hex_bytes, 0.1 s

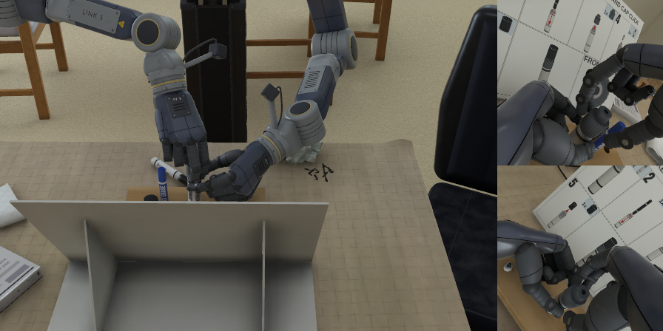R -104 697 923, -1 100 0, 39 1 -92, 33, tips 15 22 125, 23 70 125, 6 70 125, -10 40 64, -21 39 59. L -100 729 921, -95 31 2, 1 -1 100, 10, tips 15 -28 124, 15 -62 126, 7 -44 68, -10 -41 60, -21 -40 55. Base. Camera 1691, 0 60 80, 100 1 0

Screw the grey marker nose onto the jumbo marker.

7FE80680180E7E8641A7A800800800800800800800800800800800811800800800800800800800800800FFF7F47CE7F47FF8247F380080080080D8007ED800800800800800800
